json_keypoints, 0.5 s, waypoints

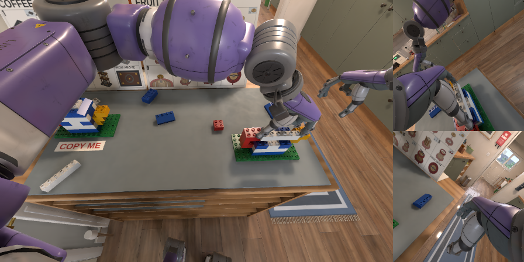R 604 -303 95, 0 0 -100, 90 43 0, 73, tips 15 3 124, 24 91 125, 6 91 125, -10 40 66. L 419 -132 120, 0 0 -100, -29 96 0, 64, tips 15 8 124, 15 -97 125, 6 -45 63, -10 -43 56. Base. Head 15 55. Camera 158 19 435, 55 15 -82, 26 -96 0
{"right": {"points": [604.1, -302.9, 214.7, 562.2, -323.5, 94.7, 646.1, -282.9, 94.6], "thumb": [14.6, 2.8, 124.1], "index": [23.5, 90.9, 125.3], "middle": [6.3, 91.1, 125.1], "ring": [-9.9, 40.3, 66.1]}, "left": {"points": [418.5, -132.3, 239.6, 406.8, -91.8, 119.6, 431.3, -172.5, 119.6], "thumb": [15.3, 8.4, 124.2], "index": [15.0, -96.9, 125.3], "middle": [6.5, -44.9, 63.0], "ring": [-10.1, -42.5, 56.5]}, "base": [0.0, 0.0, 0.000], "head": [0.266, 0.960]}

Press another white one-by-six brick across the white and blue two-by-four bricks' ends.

{"right": {"points": [604.1, -303.0, 214.5, 562.2, -323.5, 94.6, 646.2, -283.0, 94.5], "thumb": [14.6, 3.4, 124.0], "index": [23.5, 90.2, 125.2], "middle": [6.3, 90.4, 125.1], "ring": [-9.9, 40.2, 65.5]}, "left": {"points": [419.1, -134.5, 217.2, 411.1, -101.0, 97.3, 430.9, -166.9, 97.3], "thumb": [16.0, -23.3, 127.2], "index": [16.7, -65.1, 125.3], "middle": [6.5, -44.9, 62.9], "ring": [-10.1, -43.5, 55.4]}, "base": [0.1, -0.1, 0.000]}
